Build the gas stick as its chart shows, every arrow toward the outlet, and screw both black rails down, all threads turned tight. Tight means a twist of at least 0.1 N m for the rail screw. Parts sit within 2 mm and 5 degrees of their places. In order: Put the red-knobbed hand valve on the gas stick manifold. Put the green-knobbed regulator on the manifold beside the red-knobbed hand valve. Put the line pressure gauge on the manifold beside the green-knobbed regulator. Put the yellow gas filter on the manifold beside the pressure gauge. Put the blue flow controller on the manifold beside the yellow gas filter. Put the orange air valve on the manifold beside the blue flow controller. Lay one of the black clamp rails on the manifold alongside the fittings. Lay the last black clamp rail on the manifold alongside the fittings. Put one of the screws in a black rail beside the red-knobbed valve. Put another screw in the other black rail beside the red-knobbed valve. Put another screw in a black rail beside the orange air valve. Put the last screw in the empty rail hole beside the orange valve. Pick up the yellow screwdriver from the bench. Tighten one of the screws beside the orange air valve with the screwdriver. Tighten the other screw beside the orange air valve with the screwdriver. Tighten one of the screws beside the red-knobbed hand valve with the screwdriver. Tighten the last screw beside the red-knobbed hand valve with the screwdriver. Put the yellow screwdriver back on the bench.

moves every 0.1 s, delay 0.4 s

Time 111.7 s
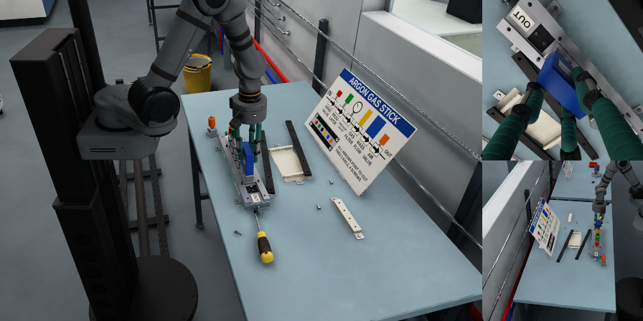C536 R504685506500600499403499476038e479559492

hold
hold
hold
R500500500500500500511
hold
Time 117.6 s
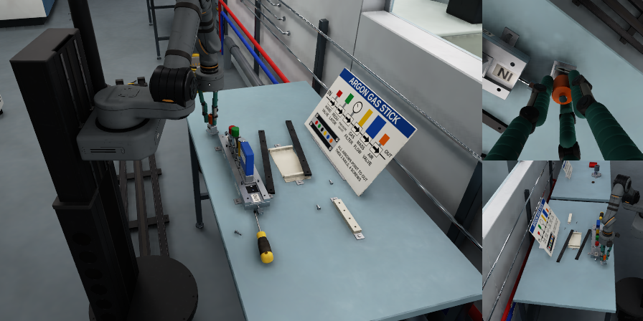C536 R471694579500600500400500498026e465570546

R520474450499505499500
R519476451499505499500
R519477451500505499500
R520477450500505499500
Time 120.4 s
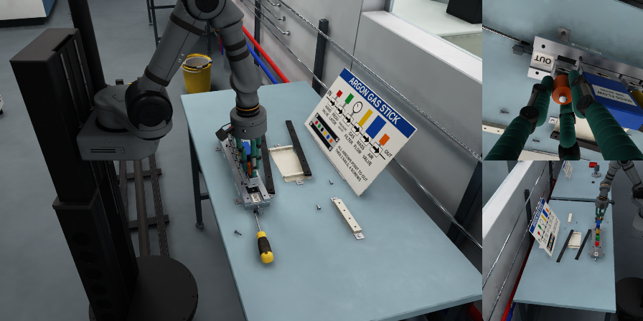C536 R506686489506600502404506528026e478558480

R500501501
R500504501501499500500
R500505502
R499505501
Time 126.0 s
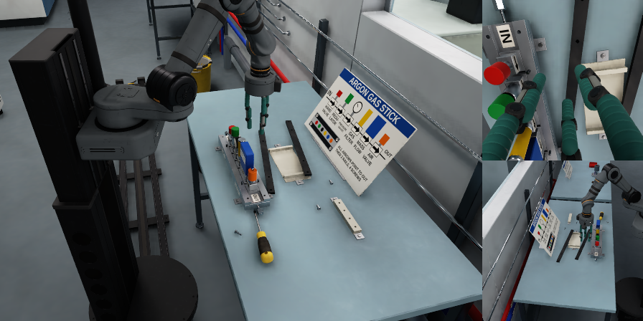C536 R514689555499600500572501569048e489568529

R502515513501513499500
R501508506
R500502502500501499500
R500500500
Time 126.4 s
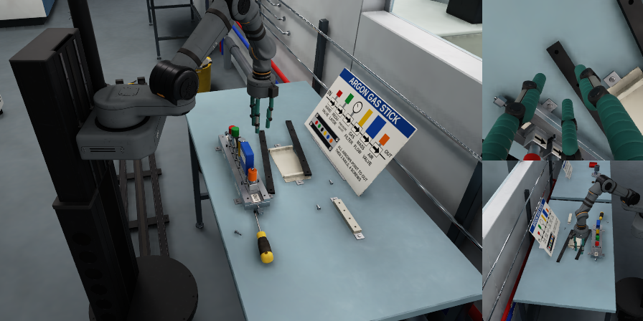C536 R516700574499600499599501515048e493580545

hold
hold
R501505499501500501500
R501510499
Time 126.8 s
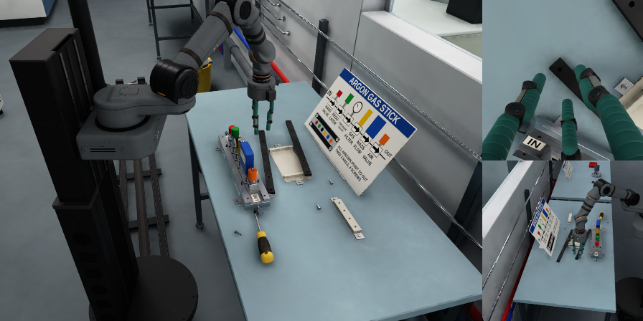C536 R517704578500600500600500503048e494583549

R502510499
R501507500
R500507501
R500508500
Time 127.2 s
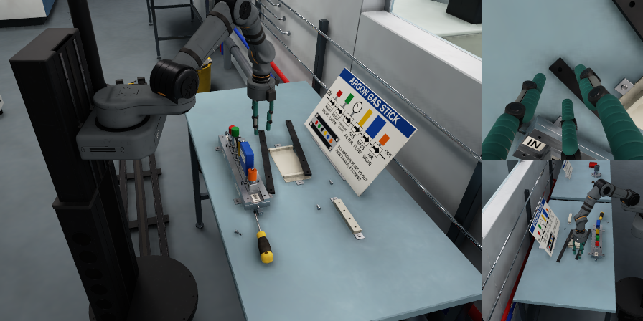C536 R517705578500600500600500504048e494584549

R500506500
hold
hold
R500500500500500500460
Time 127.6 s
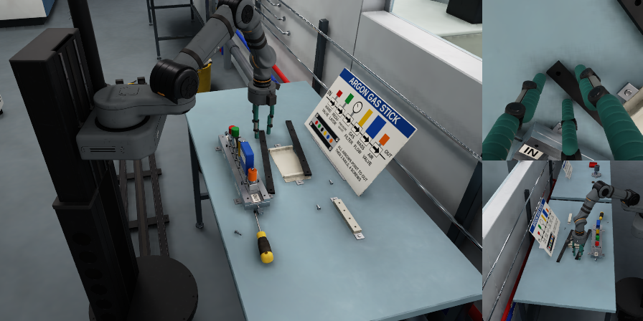C536 R517709577499600500600501504048e495587550

R500500500500500500460
R500500501500500500460
R500500501500500500460
R500500500500500500464
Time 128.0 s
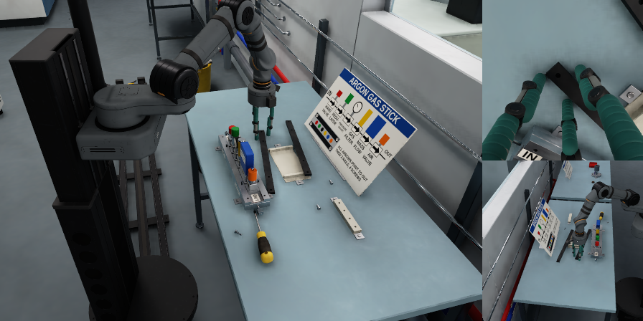C536 R517710577500600500600500504048e496588550

hold
hold
hold
hold
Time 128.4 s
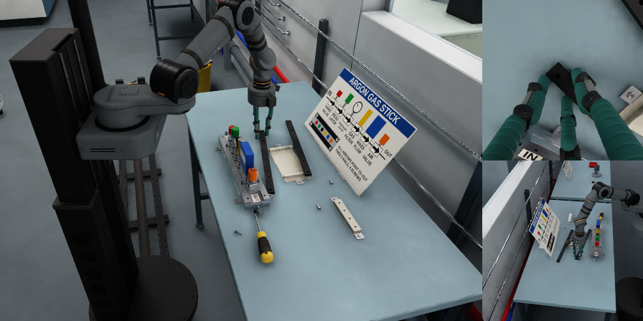C536 R517710578499600500600501504035e496588551

hold
R500490500
R500478500
R499463499
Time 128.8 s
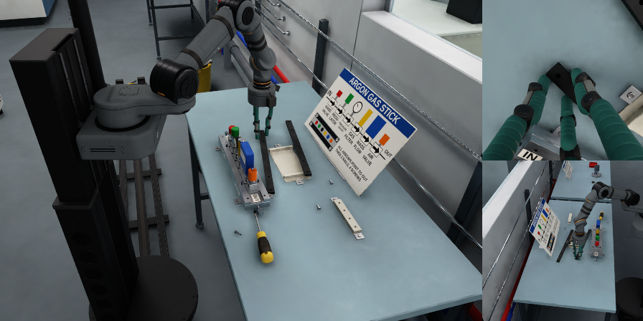C536 R517710578500600500600500504035e495588551

R499452499
R499445499
R498444498
R491446495499499501500
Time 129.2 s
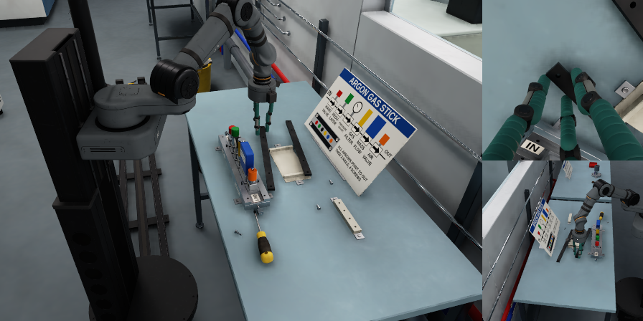C536 R517704578500600501600500503034e494584549

R483449491499498500500
R471458486499496500500
R460468480499495500500
R454479477499495500500
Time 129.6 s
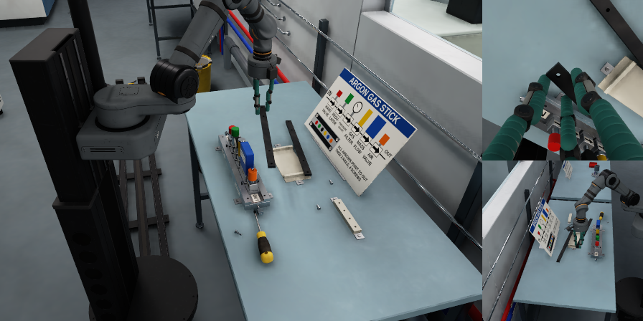C536 R517680577500600501600500504034e488570542

R451487475499495501500
R450495475499495501500
R452505476498495501500
R462524481498496501500
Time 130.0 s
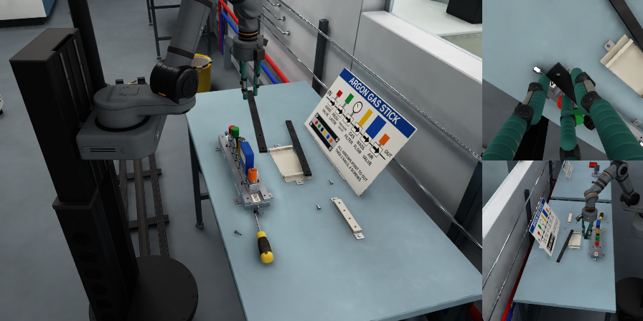C536 R503663571501600502600499510034e476557530

R475542488498497500500e502508517
R488552494e510516533
R496553498e514524541
R499547500
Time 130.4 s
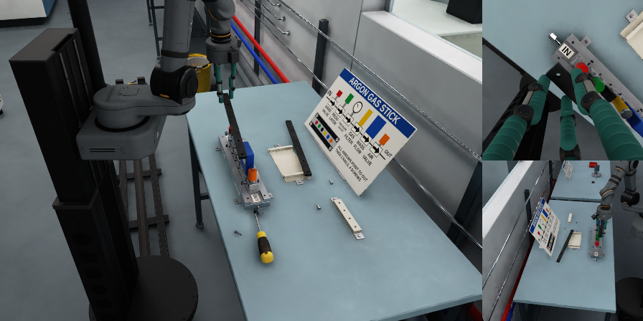C536 R482663560501600503599498517034e463550518

R499538500
R500528500
R500518500
R500508500499499500500
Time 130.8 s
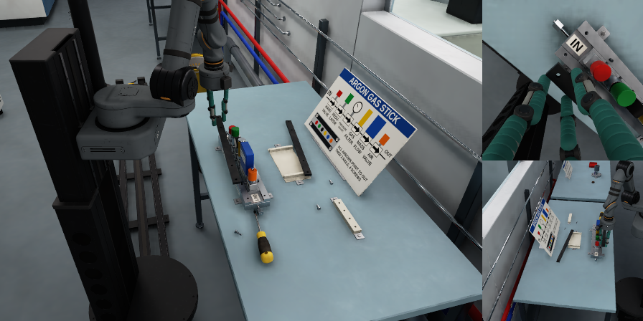C536 R477685558501600502598499519034e467556529

hold
hold
R505501500498498500500
R510503501497495500500
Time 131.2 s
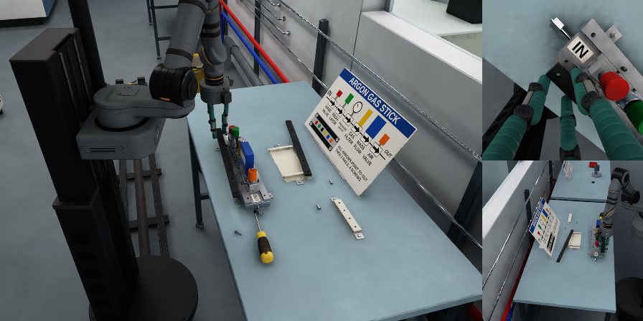C536 R477696558501600502598499519034e470565540

R510504501
R507503501499498500500
R503501500
hold
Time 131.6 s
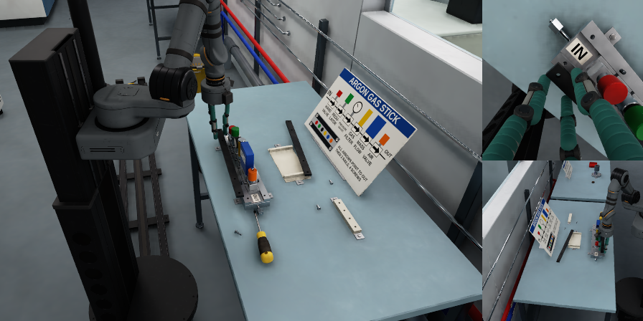C536 R478697558500600501598499522034e471566540

hold
R500500500
R500501500
hold
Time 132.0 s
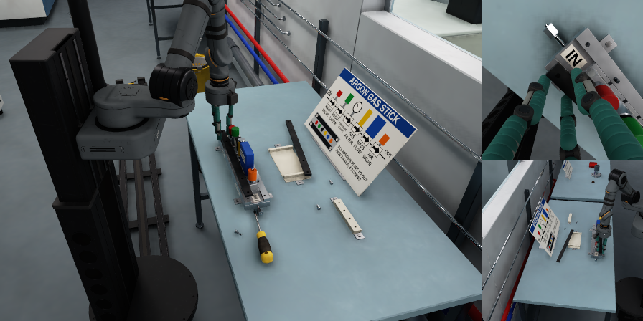C536 R481698559500600501597500525034e474567541

hold
R500501500
R500503499
R500504499
R500505500
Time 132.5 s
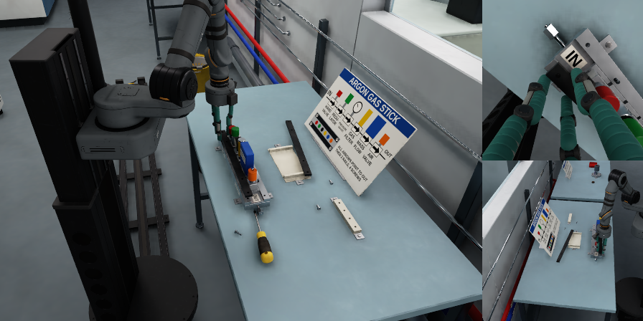C536 R481698559500600501597500525034e474568542

R500505500
R500504500
R500503500
hold
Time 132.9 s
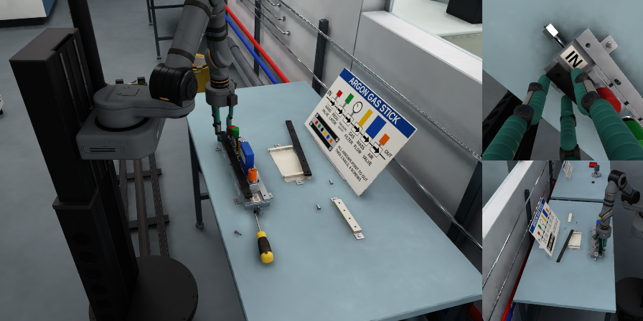C536 R481700558500600501597500525034e474569542

hold
R500501500500500500510
R500501500500500500509
hold
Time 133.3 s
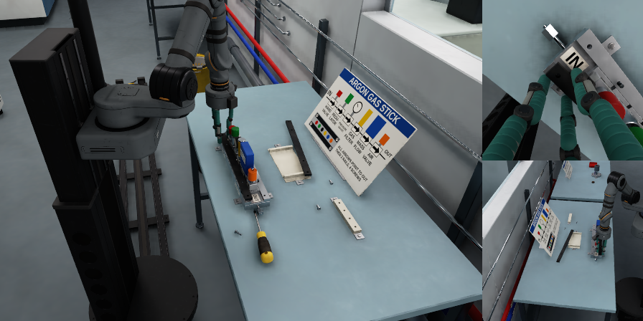C536 R481702559500600501597500525034e475570544

R500501499
hold
hold
R500489500
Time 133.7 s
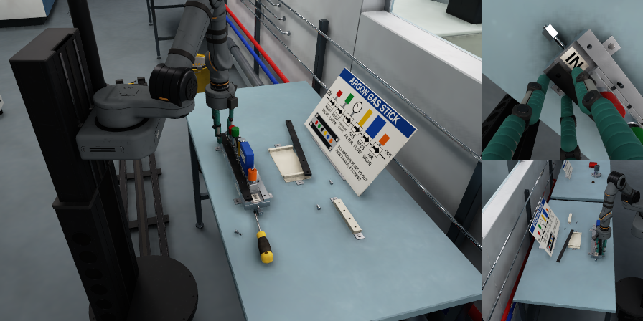C536 R481702559500600501597500525040e475570544

R500475500
R500460499
R502449498500498500500
R511447493499488500500
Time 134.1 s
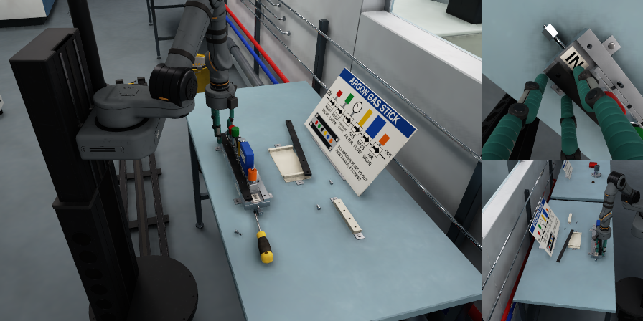C536 R481702559500600500597500525043e475570544

R521454487499476500505
R532474482499464500500
R539494478498456500500
R542506477498453500500
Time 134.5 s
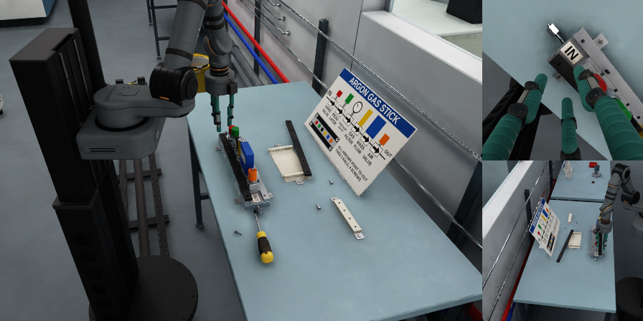C536 R481685558500600501597499526043e470559532

R543511477499453500500
R542511477499452499500
R542511477499452499500
R542511477499452500500
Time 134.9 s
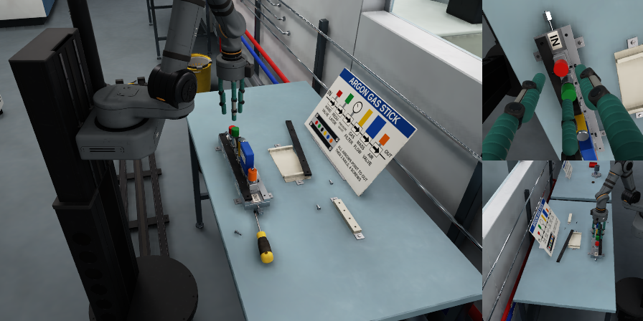C536 R494673551500600500572500569049e472554519

R542511477499452500500
R542511477499453500500
R541511477499453500500
R541511477499452500500
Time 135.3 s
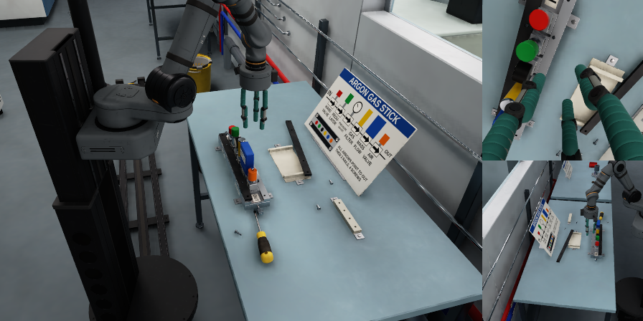C536 R512678541500600499508501600048e483559516

R541511477499452500500
R541513477499452500500
R540516478499454500500
R534522481499462500500
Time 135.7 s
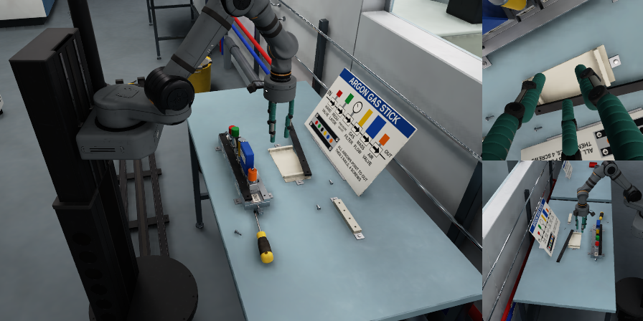C536 R530683531499600497441501580048e495567511

R525527486499471500500
R514525493499483500500
R505519499500494499500
R501510501
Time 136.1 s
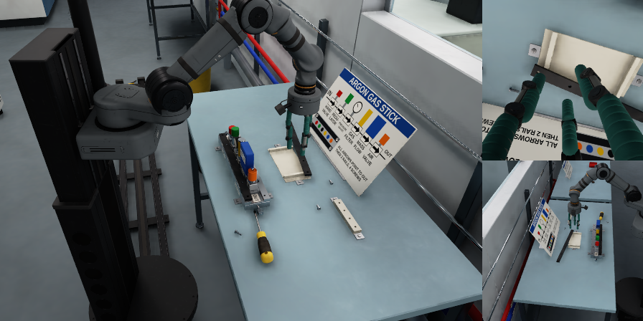C536 R548689520499600496402500521048e507577506

R500503501500500499500
hold
hold
hold
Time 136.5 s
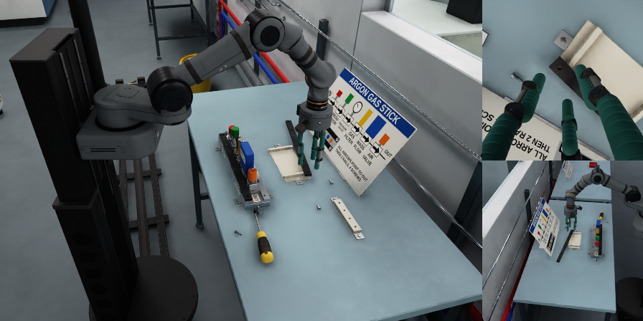C536 R555700516499600496400499493048e513586505

R499504499
R498509499500499499500
R499509499
R500506500
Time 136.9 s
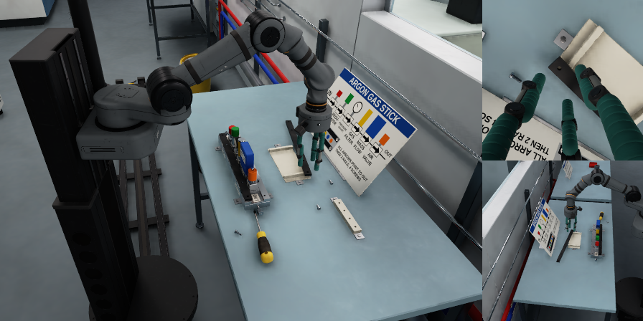C536 R555701516500600496400499493048e513587506

R500506500
R500508500
R500506500
hold
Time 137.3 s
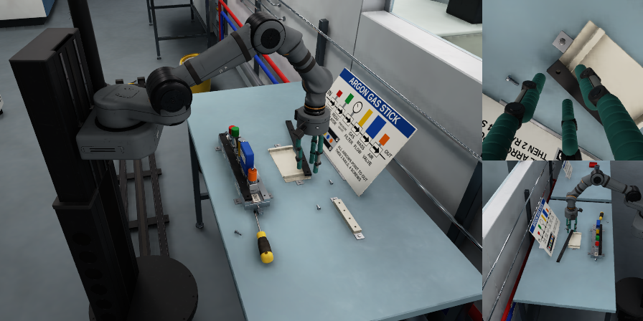C536 R555703516501600495400500492048e514588506

hold
R500499500500500500460
R500500500500500500460
R501500500500500500460
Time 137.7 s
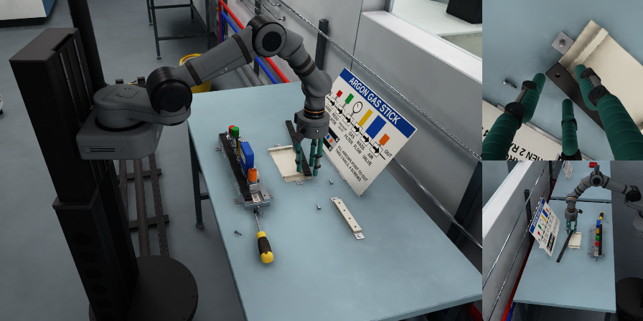C536 R555706516501600496400500492048e515590506

R500500500500500500460
hold
hold
hold
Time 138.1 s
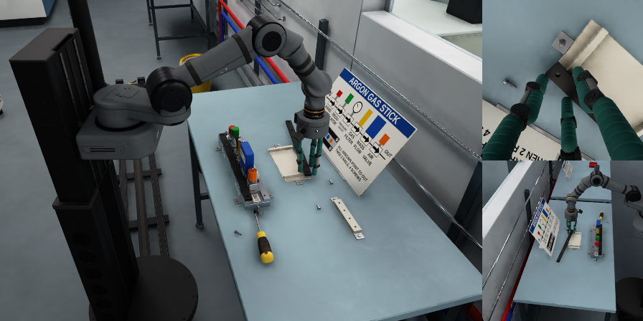C536 R555706516501600496400500492036e515590506

hold
hold
hold
R498491498
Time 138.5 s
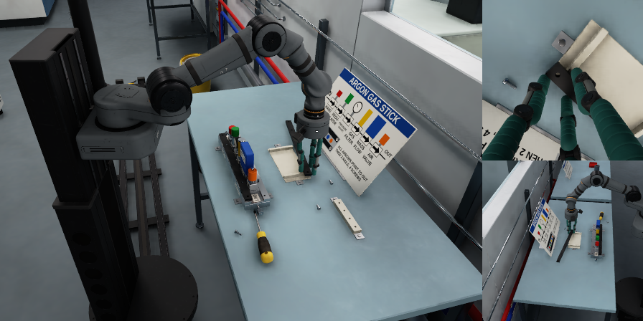C536 R555706516501600496400500492035e515590506

R494482494
R482481484501498501500
R470484473502497501500
R463489466503497501500
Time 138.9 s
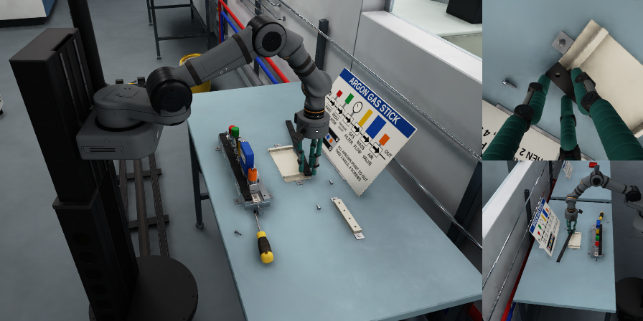C536 R555706516501600495400500492034e515590506

R460492464503496501500
R460494464503496501500
R461494466502497501500
R466495470502497501500e480488473
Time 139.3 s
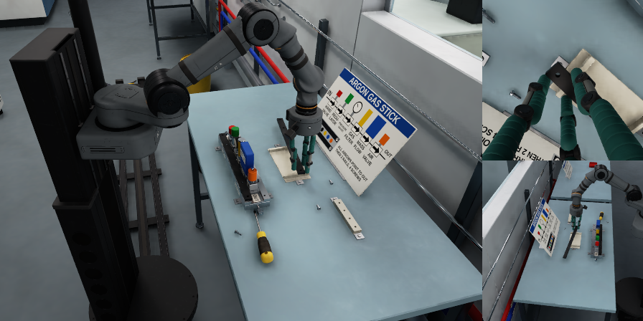C536 R545698508501600496401501489034e509580501

R472497475502497501500e484491477
R480501483e490497484
R489504491501499501500
R495504496
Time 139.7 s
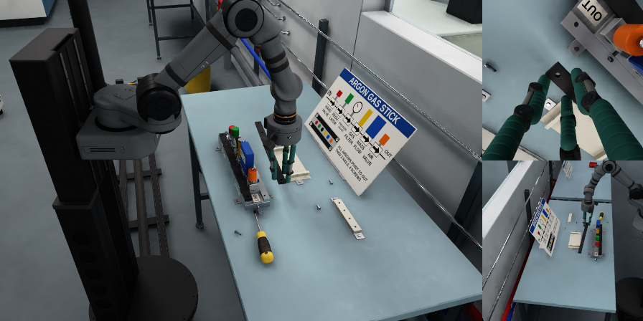C536 R528695492502600499401501483034e499571488

hold
hold
hold
R495500499502498501500
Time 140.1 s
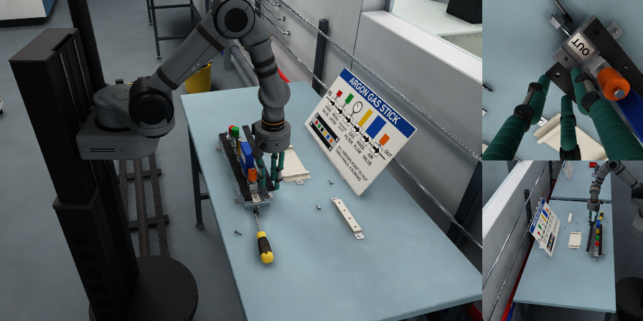C536 R520696486501600500402501480034e494568481

R490502498502496501500
R490502497502496500500
R493502498501498500500
R496501500
hold
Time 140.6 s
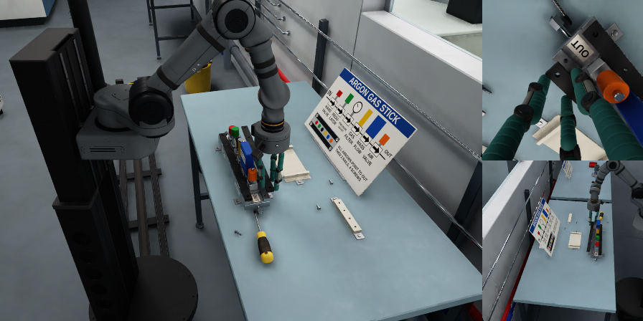C536 R519697486500600501402500479034e494569480

hold
hold
hold
R500501500
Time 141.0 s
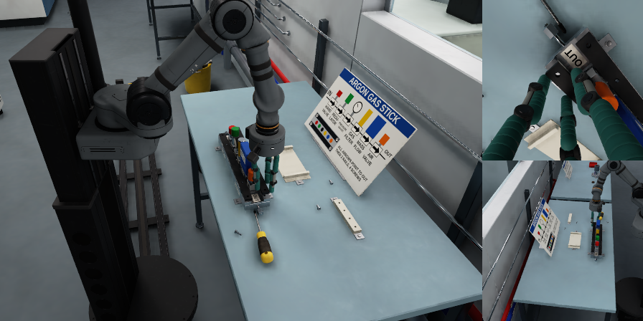C536 R516698485500600501403501476034e493569479

R500502500
R500502500
hold
R499502500
R499503500
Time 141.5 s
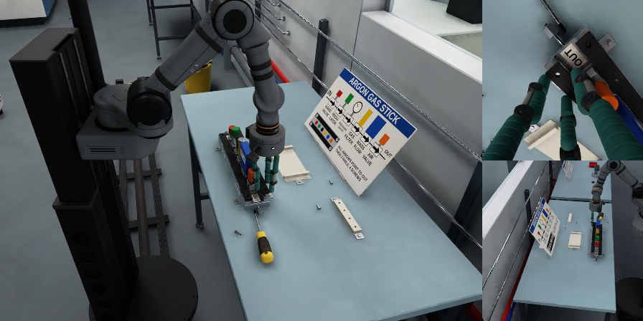C536 R516698485500600501403500476034e493569479

R500504501
R500505500500499500500
R500505500
R500504500
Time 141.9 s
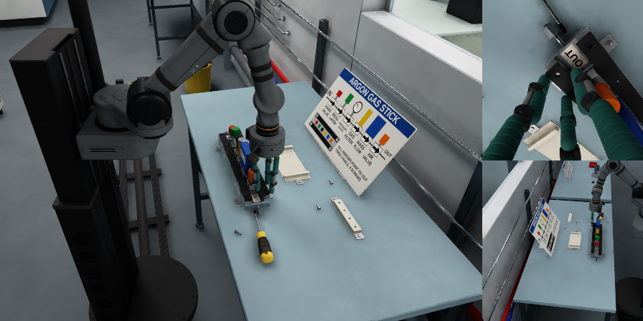C536 R516699485500600501403501476034e494570479

hold
hold
hold
R500501500500500500510
